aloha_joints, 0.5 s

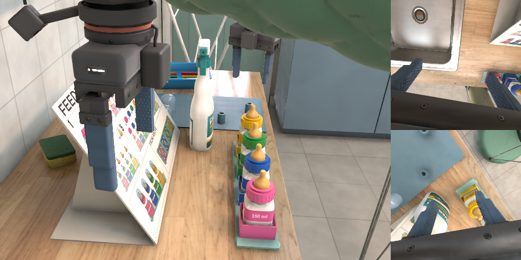R joints 62 39 -78 130 -111 98 14, 537 -58 1087, 0 0 -100, -96 30 0, 66. L joints 69 81 -68 116 87 -92 34, 633 525 1208, 0 0 -100, 0 -100 0, 110. Torso joints 886. Base. Camera 492 874 1430, 17 -86 -48, -98 -20 2
[1.206, 1.408, -1.194, 2.016, 1.520, -1.606, 0.596, 1.00, 1.087, 0.681, -1.363, 2.267, -1.938, 1.719, 0.247, 0.60, 0.886, 0.000, 0.000, 0.000]

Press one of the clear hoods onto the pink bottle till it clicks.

[1.204, 1.409, -1.195, 2.011, 1.521, -1.604, 0.589, 1.00, 1.097, 0.877, -1.378, 2.219, -1.923, 1.602, -0.330, 0.60, 0.886, 0.000, 0.000, 0.000]
